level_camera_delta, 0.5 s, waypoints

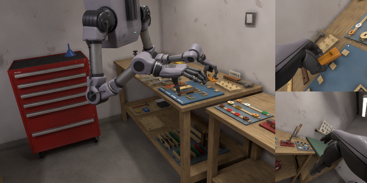R 188 330 855, 55 83 -9, 78 -56 -27, 96, tips 15 -12 123, 26 105 124, 5 106 125, -16 106 122, -40 102 103. L 459 518 1485, 0 100 0, -100 0 -10, 32, tips 15 -24 124, 23 -70 126, 5 -70 125, -12 -42 56, -28 -40 52. Base. Camera 606, -3 36 93, 100 8 0

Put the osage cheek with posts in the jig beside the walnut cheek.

R500500500 L444501434499568500485t501489498i500506499m500506498r500500500l500501501 B500500500
